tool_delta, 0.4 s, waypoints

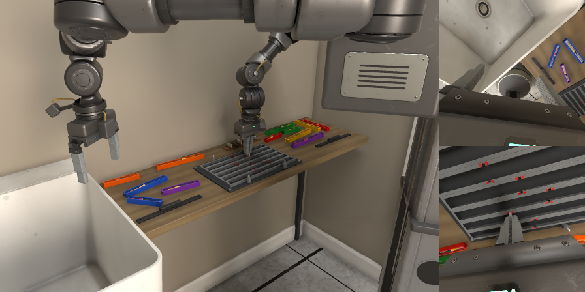R 95 565 1231, -5 100 7, -79 0 -61, 3. L -282 372 739, 0 100 0, 33 0 94, 110. Base. Camera 597, -1 41 91, 100 2 0

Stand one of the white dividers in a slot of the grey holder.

R501500508500500500497 L500500500 B500500500
